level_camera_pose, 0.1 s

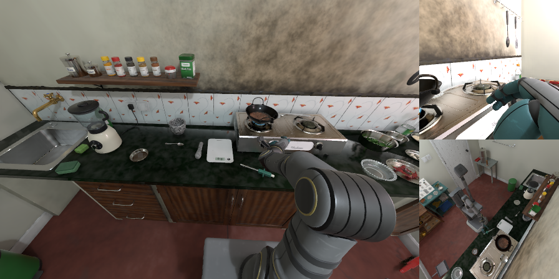R 325 464 517, 4 57 82, 94 -31 16, 68, tips 12 -1 104, 18 80 105, 3 79 105. Base. Head 3 41. Camera 697, 0 66 75, 100 0 0
R581616379504557582594469516068t500500500i500500500m500500500 B500500500 E500500

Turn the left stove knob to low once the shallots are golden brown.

R581615378504557582594469516069m500501500 E501500
